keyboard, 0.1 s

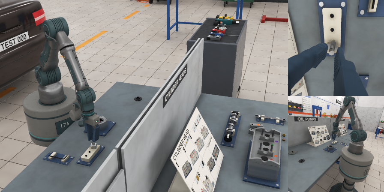R -318 993 1440, -1 100 0, -79 0 62, 20. Base. Camera 1076, -2 46 89, 100 4 0

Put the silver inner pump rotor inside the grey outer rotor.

> d1 f6
